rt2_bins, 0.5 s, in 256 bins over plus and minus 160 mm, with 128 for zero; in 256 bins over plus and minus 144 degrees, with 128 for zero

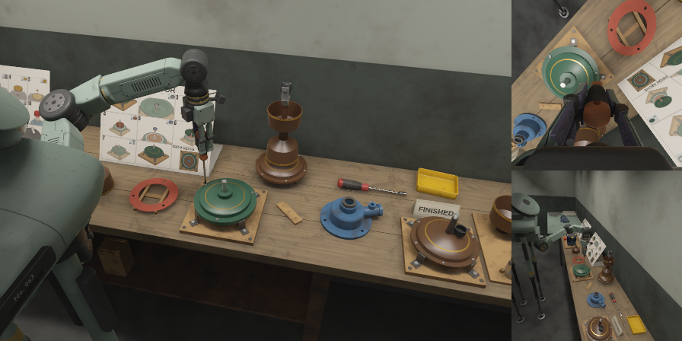R 664 -171 230, 0 0 -100, 64 77 0, 31. Base. Camera -224 -529 934, 74 16 -65, 22 -98 1

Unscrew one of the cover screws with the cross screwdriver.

0 126 127 128 128 128 71 210 128 128 128
